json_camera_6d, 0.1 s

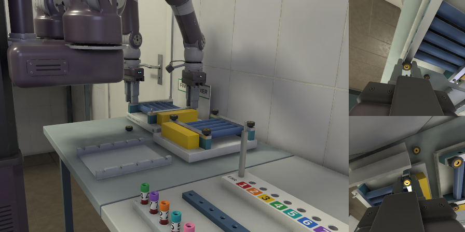R 66 -44 1184, -2 97 25, 39 24 -89, 24. L -163 -65 1234, -2 97 25, 68 20 -70, 25. Base. Camera 339, 3 -97 -25
{"right": {"position": [0.066, -0.044, 1.184], "rotation": [0.919, -0.083, 0.386, 0.395, 0.239, -0.887], "gripper": 0.024}, "left": {"position": [-0.163, -0.065, 1.234], "rotation": [0.729, -0.157, 0.666, 0.684, 0.197, -0.702], "gripper": 0.025}, "base": [0.000, 0.000, 0.000]}

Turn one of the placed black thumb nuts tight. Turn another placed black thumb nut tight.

{"right": {"position": [0.065, -0.046, 1.185], "rotation": [0.994, 0.051, -0.099, -0.109, 0.251, -0.962], "gripper": 0.016}, "left": {"position": [-0.163, -0.065, 1.234], "rotation": [0.972, -0.044, 0.233, 0.236, 0.247, -0.940], "gripper": 0.017}, "base": [0.000, 0.000, 0.000]}
